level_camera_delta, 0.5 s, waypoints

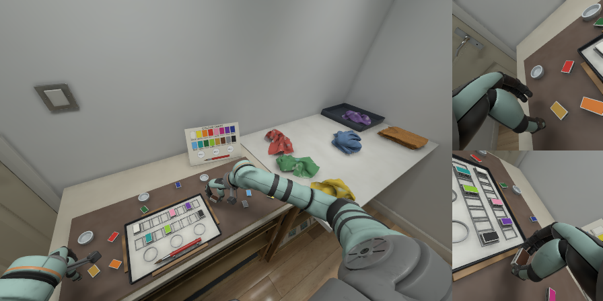R -25 549 393, -8 100 -4, -85 -5 52, 28, tips 13 18 104, 18 58 105, 3 59 105. L -383 535 148, 0 100 0, 77 0 -64, 41, tips 12 -12 105, 18 -66 106, 3 -66 105. Base. Camera 627, 3 62 78, 100 -4 0

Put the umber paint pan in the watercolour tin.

R418510443499542505483t501513497i499491498m501497499 L511508507500490500501t500499500i500501500m500499501 B500500500
